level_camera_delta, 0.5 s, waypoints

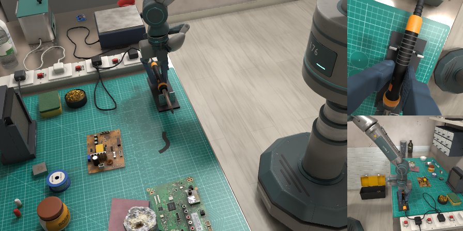R -80 710 957, 1 100 0, 97 -1 25, 21. Camera 751, -4 68 73, 100 6 0

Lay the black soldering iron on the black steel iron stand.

R500500500500499500515
